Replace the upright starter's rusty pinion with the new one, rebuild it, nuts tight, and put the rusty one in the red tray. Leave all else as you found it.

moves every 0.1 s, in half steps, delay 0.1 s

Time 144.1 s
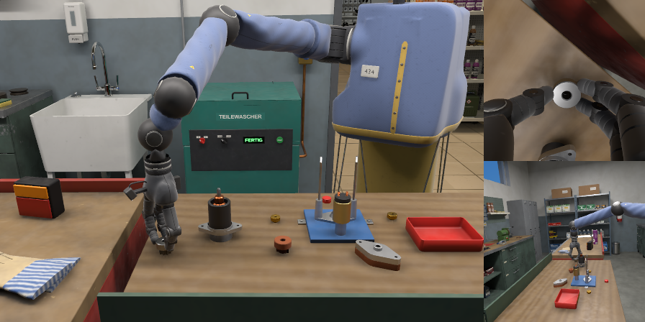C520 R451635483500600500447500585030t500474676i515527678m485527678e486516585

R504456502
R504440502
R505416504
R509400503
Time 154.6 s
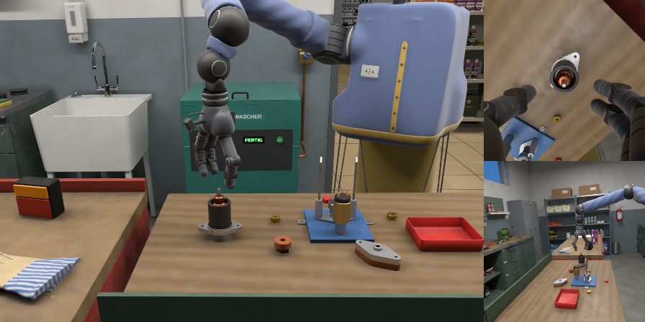C520 R484601501500600500447500585079t500448676i515550678m485550678e480483608

hold
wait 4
R506496501
hold
hold
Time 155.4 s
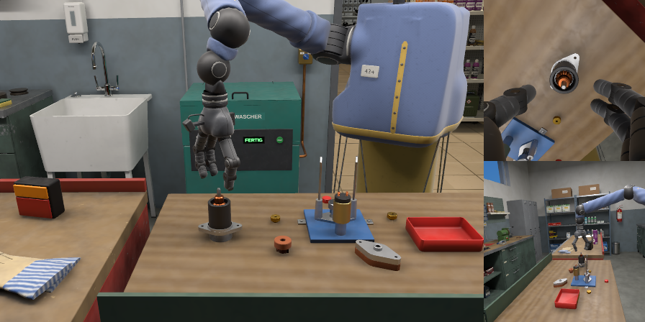C520 R484602501500600500447500585079t500448676i515550678m485550678e480484608

hold
R503516501500498500500
R502536499500494500500
R502560499e495534482
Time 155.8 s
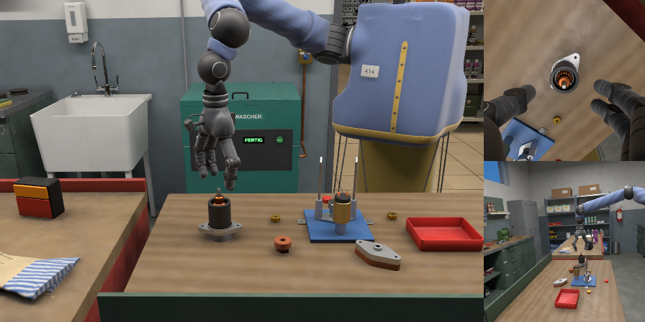C520 R484603501500600500447500585079t500448676i515550678m485550678e480485608

R503572498
R503584501
R504590502
R503580501
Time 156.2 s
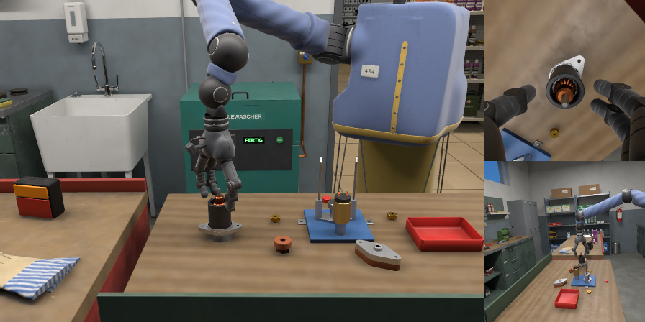C520 R484618501500600500445500584079t500448676i515550678m485550678e478492604

R503566501
R503548501e488548493
R504534502e484552498
R503516501e489540498
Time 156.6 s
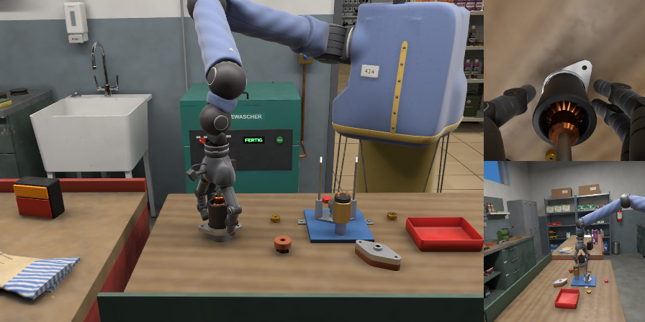C520 R484632501500600500445500584079t500448676i515550678m485550678e476502602

R503504501e496520498
hold
hold
hold
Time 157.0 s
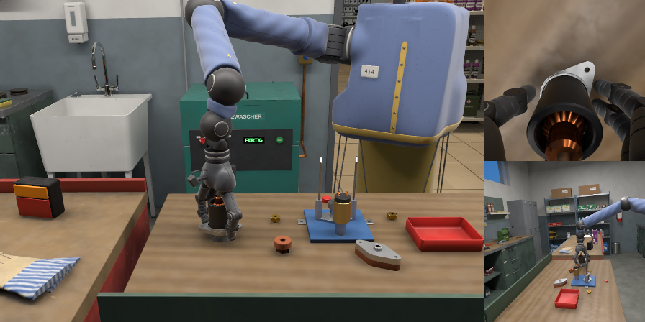C520 R484636501500600500445500584079t500448676i515550678m485550678e475506602

hold
Rt500505500i500495500m500495500
hold
R503496501500498500500t500505500i500495500m500495500
Rt500505500i500495500m500495500
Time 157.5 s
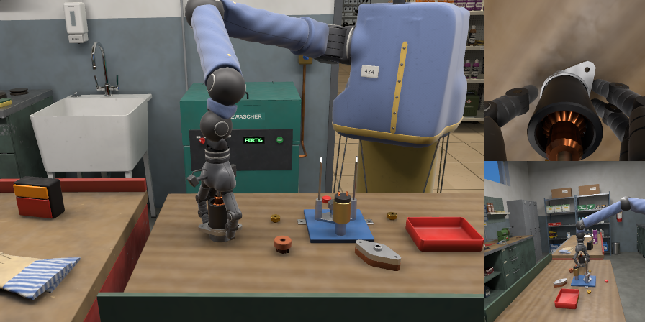C520 R484636501500600500445500584071t500452676i515546678m485546678e475506602

Rt500505500i500495500m500495500
Rt500505500i500500501m500495500
Rt500500501i500501500m500495500
Rt500499500m500495500
Rt500516497i500486498m500488498
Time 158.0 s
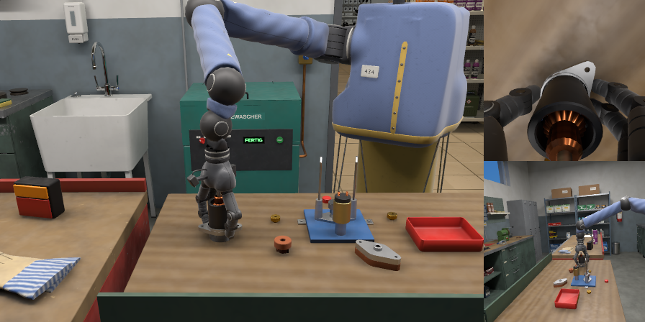C520 R484635501500600500445500583065t500455677i515546678m485541678e475506602

Rt500534490i500474495m500476494
Rt500545482i500464490m500465489
Rt500544483
R502486503500502500500t500544482i500463490m500464489
R502474503t500544483
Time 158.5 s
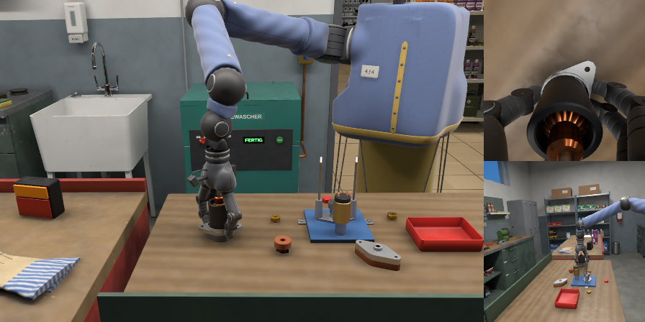C520 R484636501500600500445500583060t500459676i515544678m485539678e475506602

R503454501
R507432500
R522404504
R538394506
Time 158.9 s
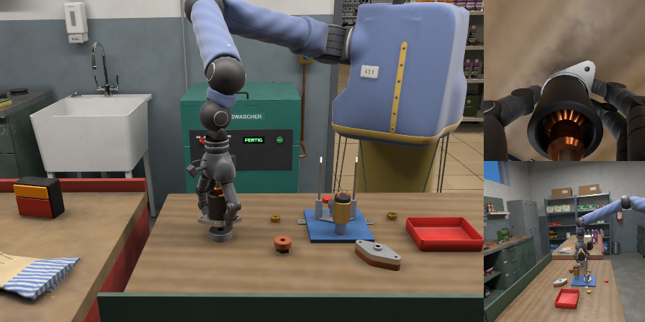C520 R484627501500600500445500584060t500459676i515544678m485539678e475502604

R554394509
R566404511
R575414515501502502500e518454502
R582420515e519458499
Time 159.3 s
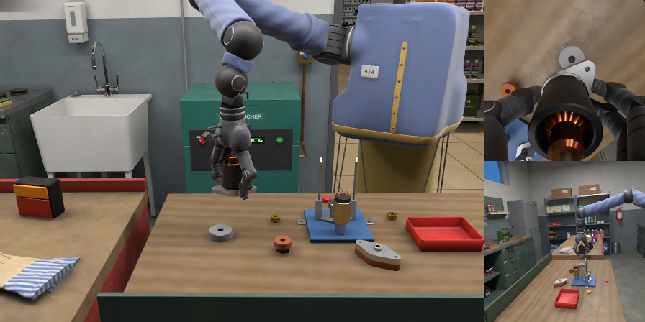C520 R495608503500600499445501584060t500459676i515543678m485539678e476491608

R588426516e519462497
R593430517e529448497
R594436518e540436495
R599440518e536446493
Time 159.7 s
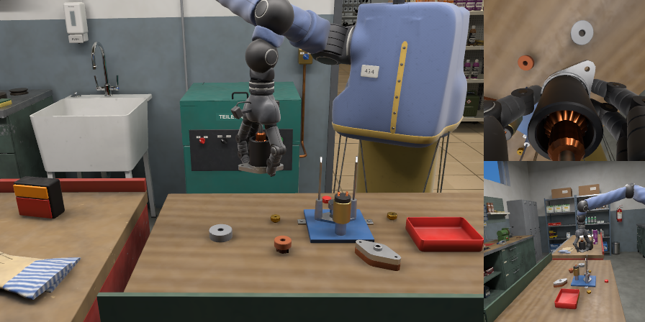C520 R513595507499600499446500584060t500459676i515543678m485539678e481481609

R600446519e528464488
R603454520501502497500e525474488
R603460520e525482483
R606464518e529484478
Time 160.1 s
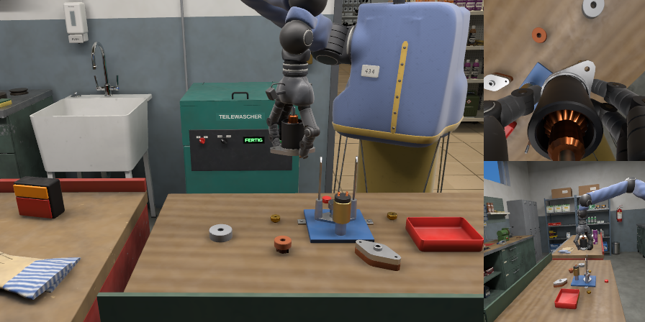C520 R533586511500600499447500585060t500459676i515543678m485539678e487472608

R607474519502500499500e529488471
R603488520e528494469
R588506516e521506467
R568522512e513516469
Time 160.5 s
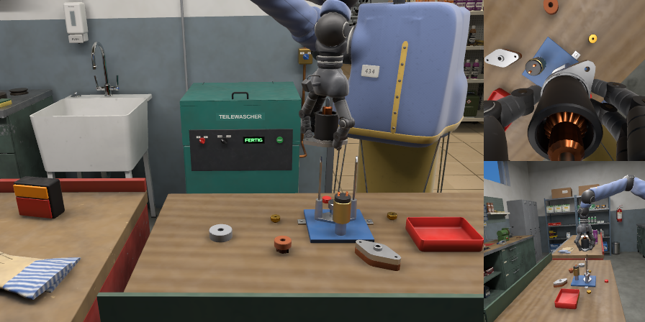C520 R555583515499600500447500585060t500459676i515543678m485539678e493468603

R542528508e505522475
R519524504e497522485
R507510503e496514493
R504498502e498506497
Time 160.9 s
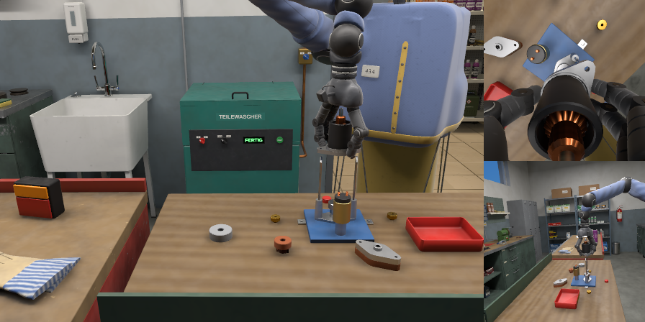C520 R562590517500600500447500585060t500459676i515543678m485539678e495472598

Re500502500
R504490499500502500500
hold
hold
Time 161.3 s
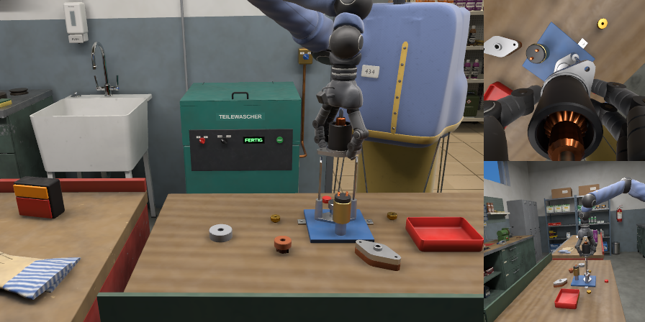C520 R562590517500600500447500585059t500459676i515543678m485539678e495472598

R504498499
R504504499500502500500
R504508499
R504506499498502501500
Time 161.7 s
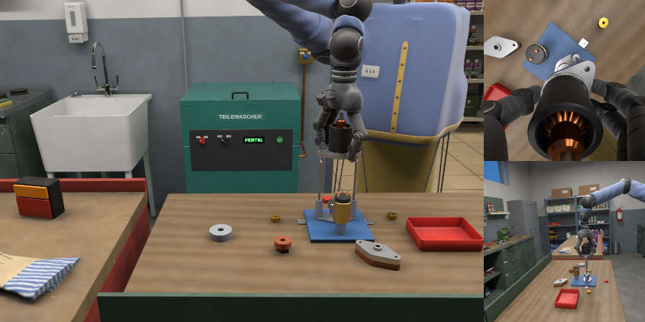C520 R562592516500600500448500586059t500459676i515543678m485539678e495473597

R504506502
R504504502e499506496
R503500501e499504496
Re501502497
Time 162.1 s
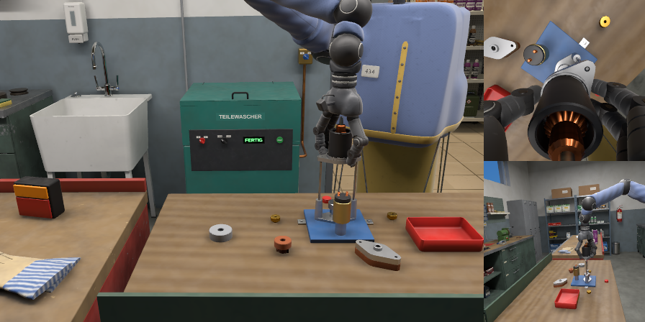C520 R562595516500600500449500586059t500459676i515543678m485539678e494475596

hold
hold
R503506501
R503524501
R503538501e495526486
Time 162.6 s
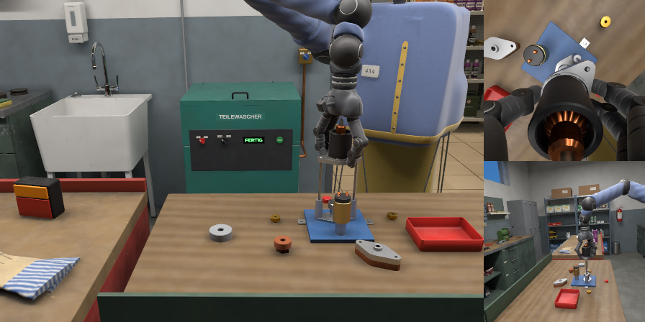C520 R562596516500600499449500586059t500459676i515543678m485539678e494476595

R503542501e496530483
R503544501500500500500e494532484
R503544501e494534484
R503546501e494534484
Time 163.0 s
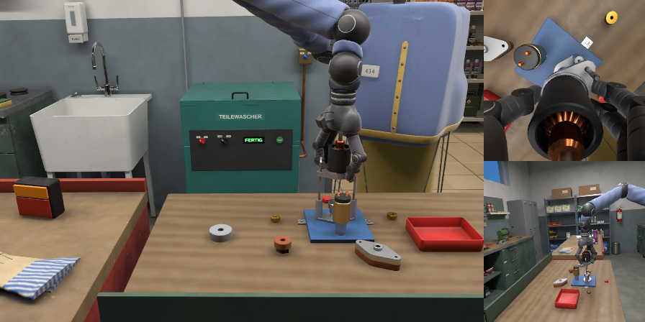C520 R562607516500600500449500586059t500459676i515543678m485539678e493482592

R503544501e494534484
R503540501e495532486
R503532501e497530488
R503522501e497522492
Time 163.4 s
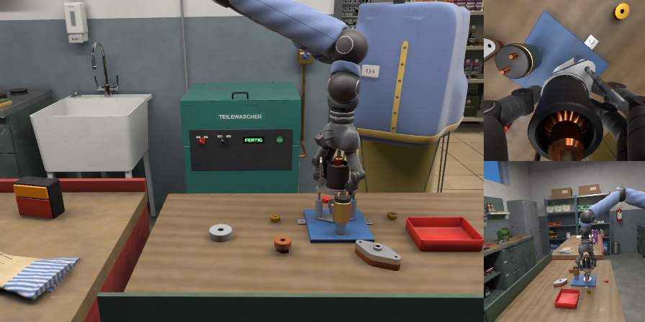C520 R562618516500600500449500586059t500459676i515544678m485539678e493489589

R503510501e499512496
R503504501e501506497
R503502501e499510496
R503498501e499506498
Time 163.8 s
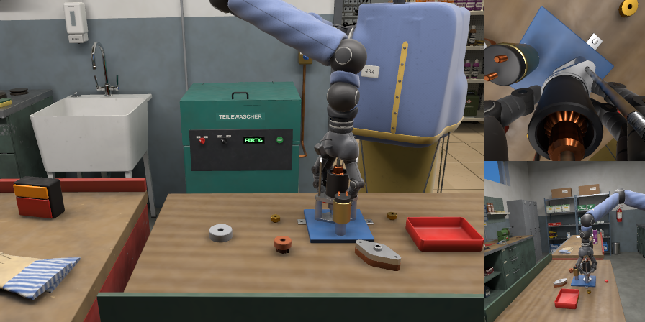C520 R562623516500600500449500586059t500459676i515543678m485539678e493492587

Re499506498
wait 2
R503500501t500534489i500472493m500472492
Rt500512498i500490499m500490499
Rt500499500i500501500m500501500
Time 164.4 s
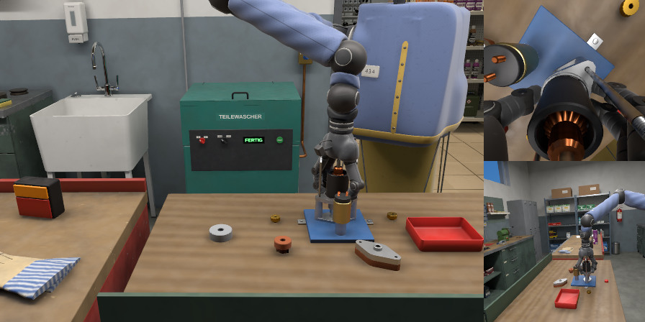C520 R562624516500600500449500586060t500459676i515544678m485539678e493492587

Rt500498500i500502500m500502500
Rt500497500i500503500m500503500
Rt500497500i500503500m500503500
Rt500497500i500503500m500503500
Ri500501500
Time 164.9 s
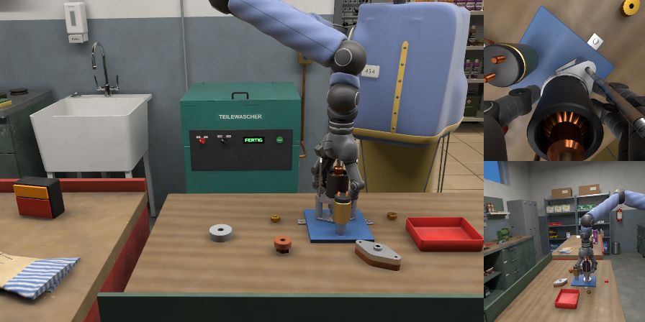C520 R562624516500600500449500586068t500455676i515548678m485543678e492492587

R504486502t500498500i500499500m500503500
R503468501i500498500m500502500
R503444501
R503420501e506452523
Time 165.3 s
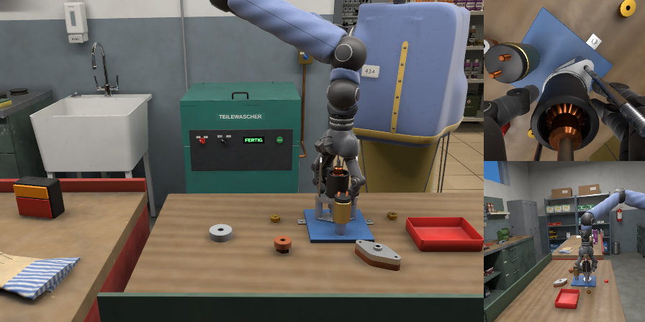C520 R562620516500600500449500586071t500453676i515547678m485546678e492491588

R503402501e509440528
R503394501e510440529
R503398501500502500500e509446528
R503410501502506499500e510454525
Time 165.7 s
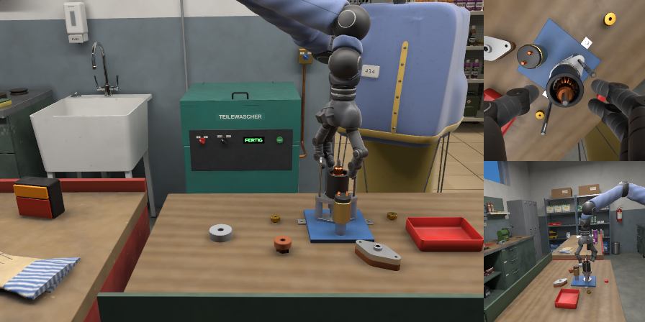C520 R562603516500600499449501586071t500453676i515547678m485546678e494479594

R508422487502514499500e515466512
R511440471501524502500e529472493
R517460450501532502500e549464476
R523478434500536500500e556474462
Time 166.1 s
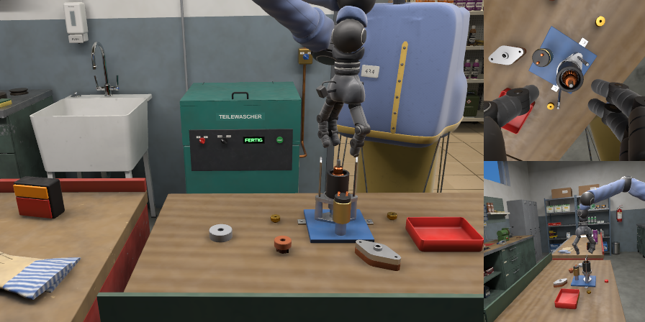C520 R563586512500600500460500592071t500453676i515547678m485546678e497470597

R526494427500538500500
R525510426500536500500
R523522427500536500500
R522530429498536501500
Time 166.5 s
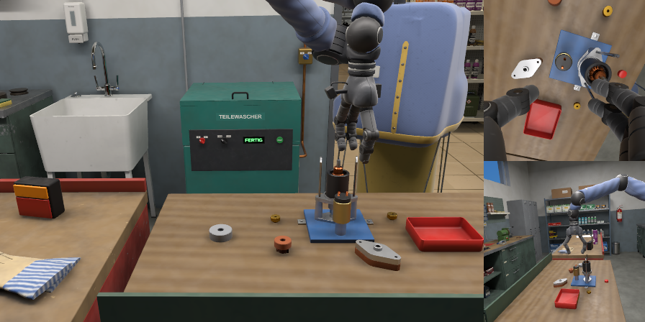C520 R568586497500600501486499599071t500453676i515547678m485546678e508469587

R523536434498536501500
R522542439498536501500
R520550443498536501500
R517556447498536501500
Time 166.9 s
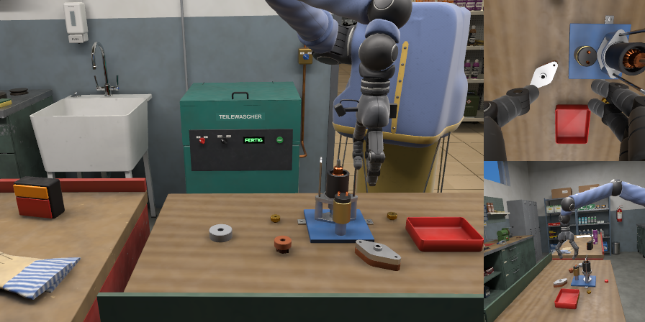C520 R572594483500600501513499599071t500453676i515547678m485546678e516478575

R516562453498536501500
R514566459498536501500e519558461
R512568468496536501500
R509572474498536501500
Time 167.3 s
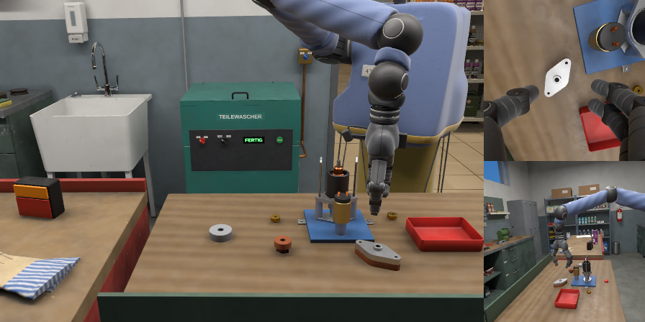C520 R575608474500600501538499592071t500453676i515547678m485546678e521489566

R508574480498536501500
R505570487498536501500
R504562492498538501500
R503548498498536501500
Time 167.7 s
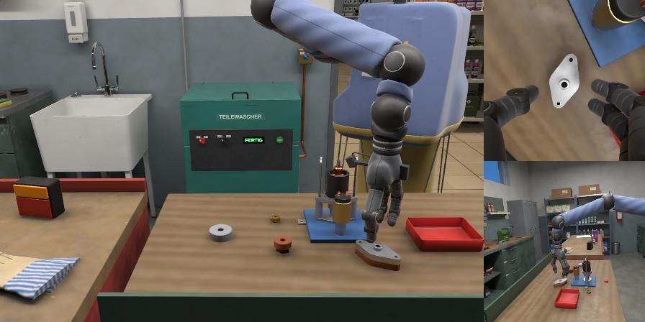C520 R576623470500600501561500579071t500453676i515547678m485546678e523502560

R504528499497528499500
R504510502
R504500502500504500500
hold
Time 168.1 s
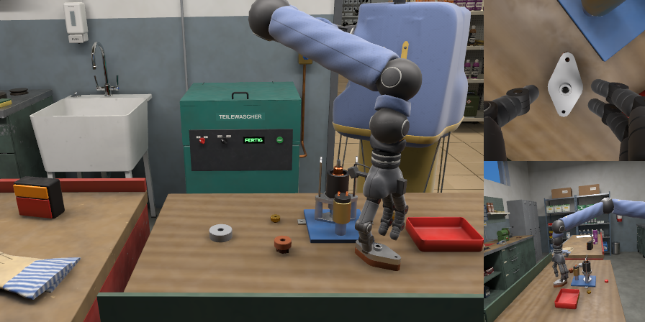C520 R576629470500600500573500568071t500453676i515547678m485546678e521509559

hold
R503510501
R504524502
R504536502
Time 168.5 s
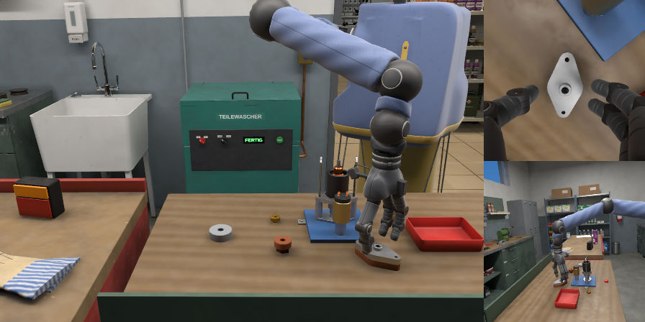C520 R576630470500600500574500568071t500453676i515547678m485546678e521510558

R503538501e506524491
R503534501
R503522501
R503510501
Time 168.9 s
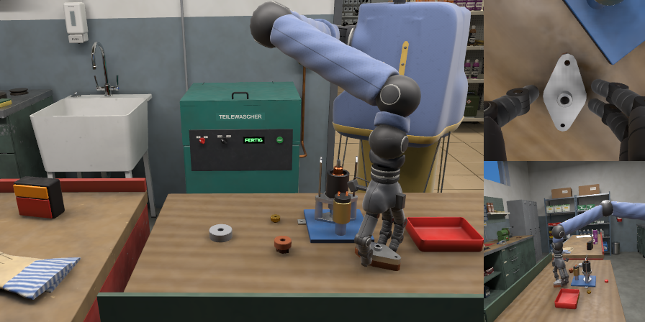C520 R576637470500600500573500568071t500453676i515547678m485546678e522514557

R503502501
hold
hold
R501498502500498500500t500504500i500496500m500496500
Rt500505500i500495500m500495500
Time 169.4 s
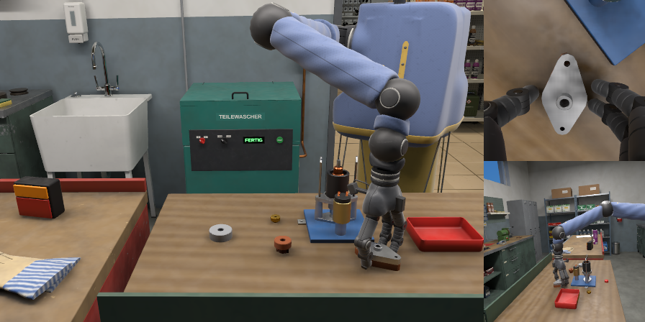C520 R576639470500600500573500568071t500453676i515547678m485546678e522515557

Ri500495500m500495500
Rt500505500i500495500m500495500
Rt500504500i500495500m500495500
Rt500504500i500495500m500495500
Rt500504500i500495500m500495500
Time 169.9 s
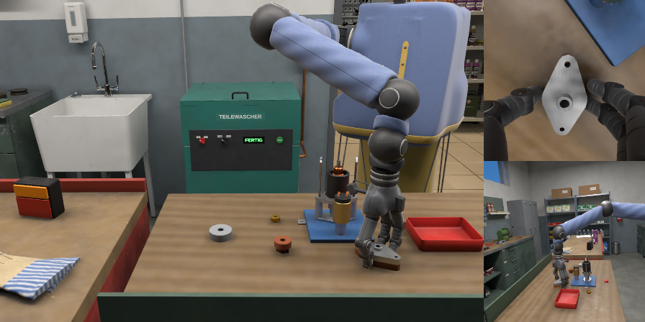C520 R576639470500600500573500568058t500459676i515540678m485540678e522515557

Rt500499500i500495500m500495500
Ri500495500m500495500
Ri500495500m500501500
Rt500506499i500497499m500497499
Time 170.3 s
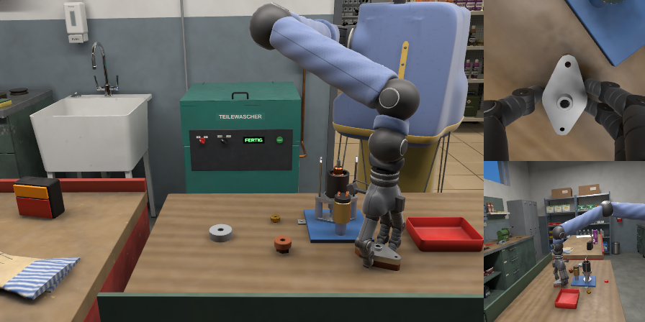C520 R576639470500600500573500568053t500460676i515535678m485535678e522515557

Rt500519496i500490497m500489497
Rt500529492i500482495m500479495
R503496501t500530491i500479494m500478494
R503488501t500529490i500477493m500476493
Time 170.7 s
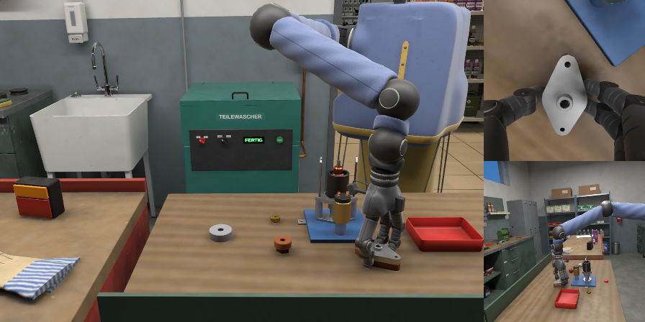C520 R576639470500600500573500568049t500463676i515534678m485534678e522515557

R503478501
R503462501500496500500
R504446502500490500500
R501426504500484500500
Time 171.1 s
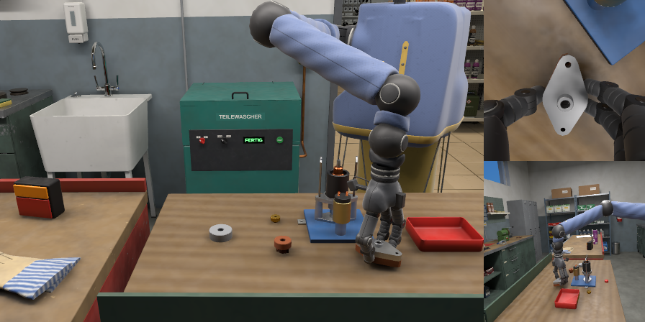C520 R576636470500600500572500569048t500464676i515534678m485534678e522513558

R501412509500478500500
R499400513500476500500e507428517
R498398518501478502500e517402525
R495400528501478502500e512400533
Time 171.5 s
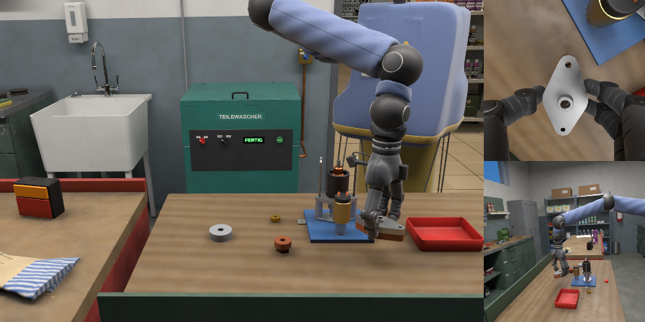C520 R576622471500600500563500577048t500464676i515534678m485534678e521501561

R493402536500478500500e497418538
R489408544502478499500
R485414553502478499500
R483424564500478500500
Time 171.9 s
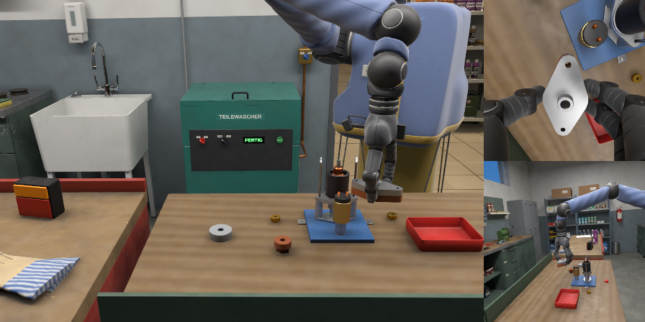C520 R574599478500600499548501588048t500464676i515534678m485534678e520482570

R480434574501478502500
R478448582503478501500
R477460588503478501500e453466563
R475478592502478499500e450474565
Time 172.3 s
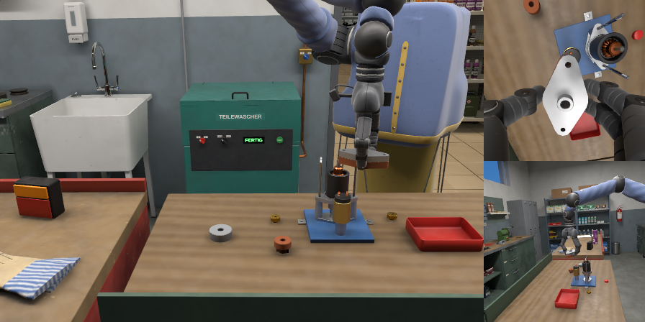C520 R569586493500600499533501594048t500464676i515534678m485534678e511471583

R477492588502478499500
R479508577503478501500
R485516561503478501500
R492522539503478501500
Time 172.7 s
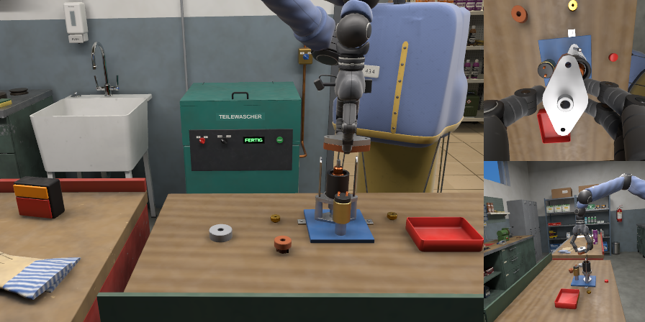C520 R563584511500600499518501598048t500464676i515534678m485534678e501466596

R498522523502480499500
R499512510500488500500
R501502504
hold
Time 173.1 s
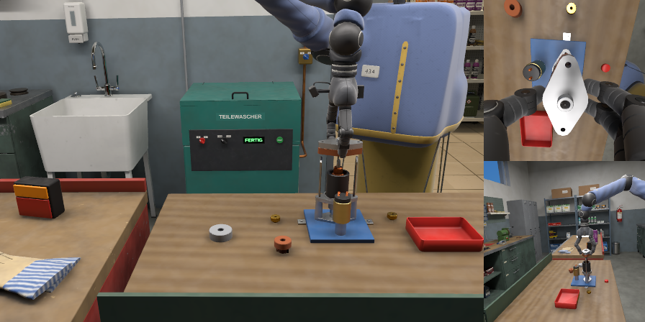C520 R562589516500600500504500600048t500464676i515534678m485534678e497468599

hold
R504502499
R503510498
R503512498
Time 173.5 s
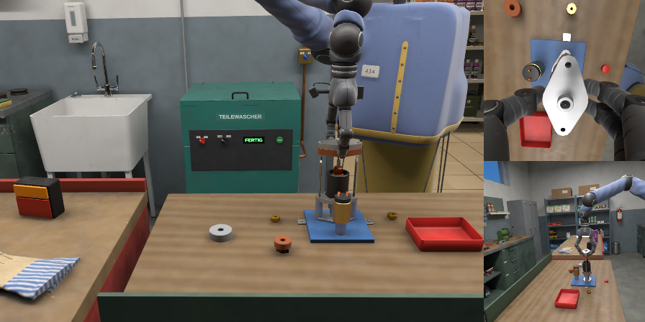C520 R562589516500600500504500600048t500464676i515533678m485534678e497468599

R503512501
R503512501500498500500
R503510501
R503506501
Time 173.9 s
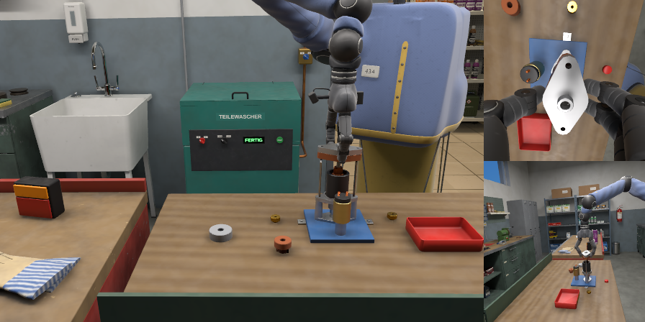C520 R562592516500600500503500600048t500464676i515533678m485534678e497470597

hold
R504496499500500500500
hold
R504498499
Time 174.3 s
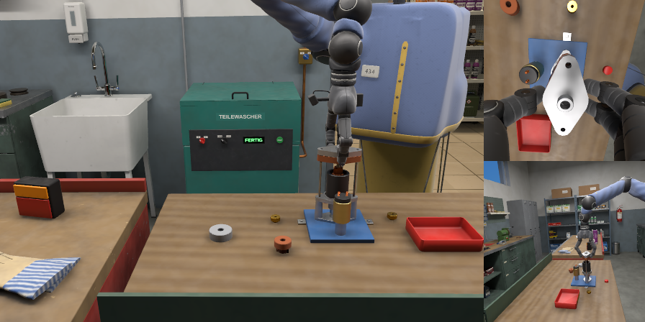C520 R562593516500600500504500600048t500464676i515534678m485534678e497471597

R503506501e499504496
R503516501e498510494
R504524499e496516491
R504524499
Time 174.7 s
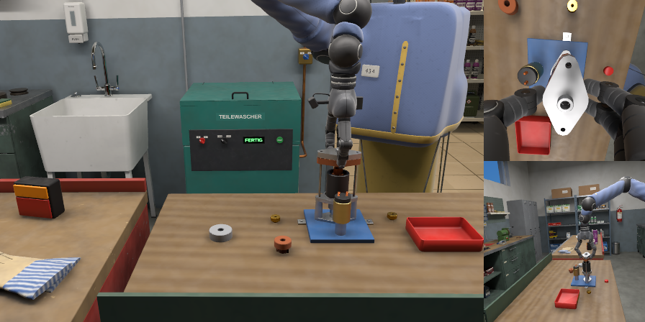C520 R561595516500600500504500600048t500464676i515533678m485534678e497471596

R504518499
R504516499
R504512499
R504508499
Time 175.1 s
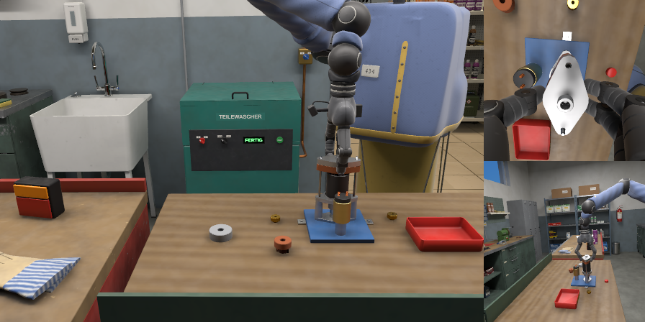C520 R561601516500600500504500600048t500464676i515534678m485534678e496474594

hold
R503500501
hold
hold
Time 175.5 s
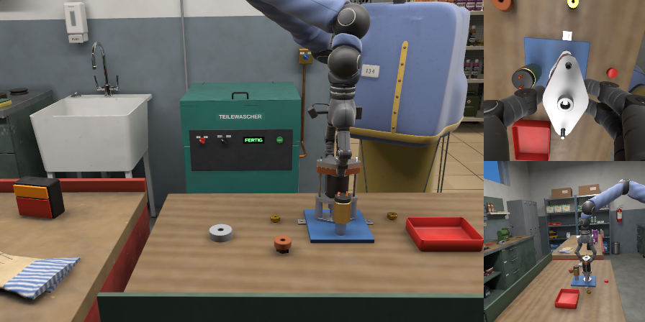C520 R561602516500600500504500600047t500464676i515534678m485534678e496475594

Rt500521494i500482496m500481495
R504498499t500507499i500494499m500493499
R504496499t500499500i500501500m500501500
Rt500498500i500502500m500502500
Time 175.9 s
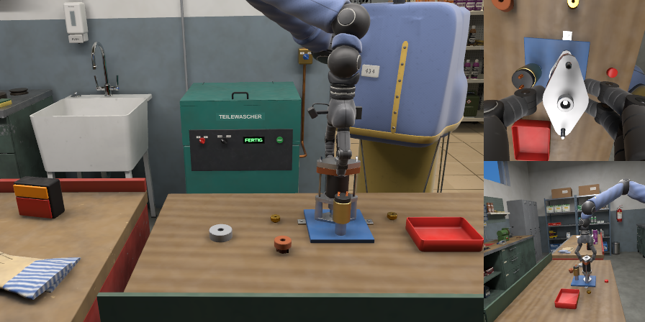C520 R561602516500600500504500600049t500463676i515534678m485535678e496475594

R503496501t500497500i500503500m500503500
R503492501t500496500i500503500m500504500
R503482501t500494500i500507500m500506500
R503472501t500496500i500505500
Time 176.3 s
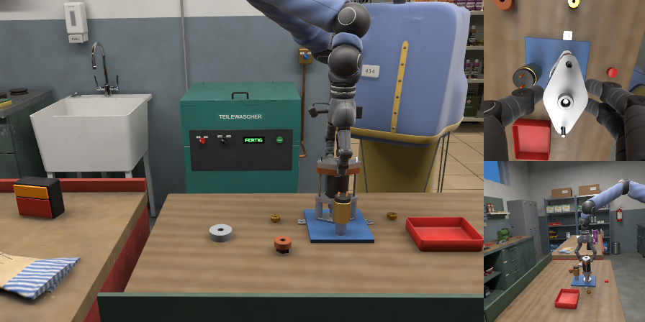C520 R562601516500600500504500600057t500459676i515538678m485539678e496475594

R503466501m500503500
R503468501
R503478501
hold
